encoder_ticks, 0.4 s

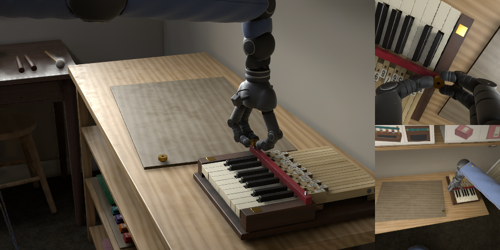R joints 101 57 -112 83 -79 7 4, 806 -574 76, 0 0 -100, -36 93 0, 11, tips 0 -19 158, 15 15 159, -15 14 159. Torso joints 678. Base. Camera 174 -1884 714, 30 88 -37, 94 -33 -1
3203,2702,779,2988,1149,2133,2092,11,0,-19,158,15,15,159,-15,14,159,678,0,0,2048

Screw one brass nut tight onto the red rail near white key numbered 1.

3174,2707,826,2989,1126,2112,2584,0,0,-9,153,15,8,155,-15,10,156,679,0,0,2048
